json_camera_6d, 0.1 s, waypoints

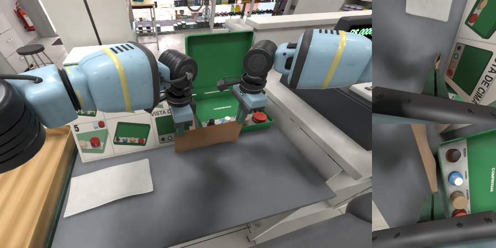R 185 -16 544, 0 71 70, -24 -68 69, 2. L -19 25 504, 0 72 70, -25 -67 70, 2. Base. Head -15 45. Camera 1300, 0 -71 -71
{"right": {"position": [0.185, -0.016, 0.544], "rotation": [-0.971, 0.167, -0.173, -0.240, -0.685, 0.688], "gripper": 0.002}, "left": {"position": [-0.019, 0.025, 0.504], "rotation": [-0.967, 0.179, -0.179, -0.253, -0.672, 0.696], "gripper": 0.002}, "base": [0.000, 0.000, 0.000], "head": [-0.263, 0.786]}

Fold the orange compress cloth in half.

{"right": {"position": [0.198, 0.054, 0.544], "rotation": [-0.975, 0.165, -0.151, -0.224, -0.690, 0.688], "gripper": 0.000}, "left": {"position": [-0.006, 0.096, 0.504], "rotation": [-0.976, 0.156, -0.155, -0.220, -0.689, 0.690], "gripper": 0.000}, "base": [0.000, 0.000, 0.000], "head": [-0.266, 0.779]}
